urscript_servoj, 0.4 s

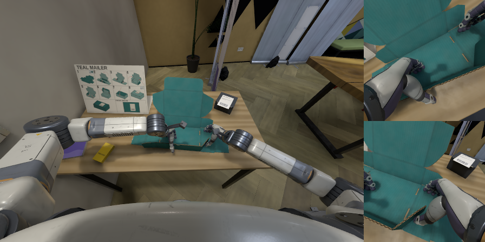R joints 20 51 -50 120 23 -50 77, 471 -138 810, 4 47 -88, 100 -9 0, 78, tips 14 -1 124, 21 92 125, 4 92 125, -13 93 121, -27 94 107. L joints 65 36 -93 114 47 -71 88, 430 45 815, -32 -18 -93, -95 4 32, 87, tips 15 4 125, 21 -98 125, 4 -96 125, -13 -96 122, -27 -98 106. Torso joints 696. Base. Head 0 52. Camera 119 0 1401, 62 0 -78, 0 -100 0
servoj([0.3425, 0.8938, -0.8675, 2.0865, 0.4004, -0.8752, 1.3366]) # right
rq_move(47) # right
set_thumb([0.014, -0.001, 0.124]) # right
set_index([0.021, 0.092, 0.125]) # right
set_middle([0.004, 0.092, 0.125]) # right
set_ring([-0.013, 0.093, 0.121]) # right
set_little([-0.027, 0.094, 0.107]) # right
servoj([1.1360, 0.6263, -1.6240, 1.9979, 0.8243, -1.2356, 1.5277]) # left
rq_move(25) # left
set_thumb([0.015, 0.004, 0.125]) # left
set_index([0.021, -0.098, 0.125]) # left
set_middle([0.004, -0.096, 0.125]) # left
set_ring([-0.013, -0.096, 0.122]) # left
set_little([-0.027, -0.098, 0.106]) # left
set_torso([0.696])
set_base([0.000, 0.000, 0.0000])
set_head([0.0005, 0.9069])

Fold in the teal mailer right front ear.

servoj([0.3972, 0.7145, -0.9202, 2.0522, 0.3074, -1.0093, 1.3617]) # right
rq_move(56) # right
set_thumb([0.015, 0.003, 0.125]) # right
set_middle([0.004, 0.093, 0.125]) # right
set_ring([-0.013, 0.094, 0.121]) # right
set_little([-0.027, 0.095, 0.108]) # right
servoj([1.1207, 0.6247, -1.6270, 1.9444, 0.8818, -1.1894, 1.4766]) # left
rq_move(0) # left
set_middle([0.004, -0.115, 0.123]) # left
set_ring([-0.014, -0.117, 0.117]) # left
set_little([-0.028, -0.099, 0.106]) # left
set_torso([0.694])
set_base([0.000, 0.000, 0.0001])
